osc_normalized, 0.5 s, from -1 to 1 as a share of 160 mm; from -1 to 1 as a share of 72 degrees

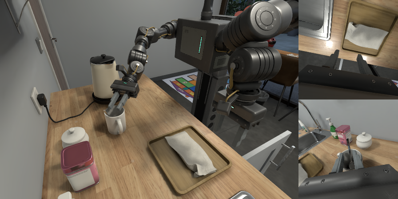R 723 278 113, 69 64 -34, 68 -73 0, 27. L 482 595 136, 1 0 -100, 0 -100 0, 56. Camera 821 780 463, -37 -75 -54, -89 45 -1

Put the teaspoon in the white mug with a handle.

[-0.204, -0.189, 0.202, 0.000, 0.000, 0.000, 0.41, 0.000, 0.000, 0.000, 0.000, 0.000, 0.000, -0.01]
